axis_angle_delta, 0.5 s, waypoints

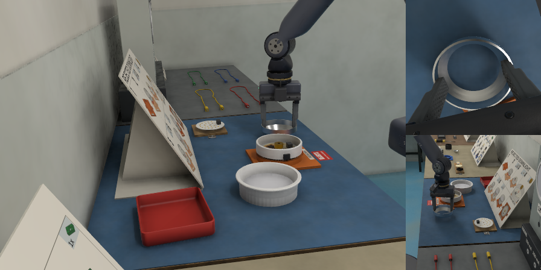R 311 -339 862, 0 1 -100, -85 53 0, 74. Base. Camera 961 537 1225, -40 -85 -34, -90 44 -5

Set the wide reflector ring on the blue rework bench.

position: 0.0 0.1 -1.1; rotation: -0.56 0.01 -0.83 0.8; gripper: 6.4
base: 0.0 0.0 0.0
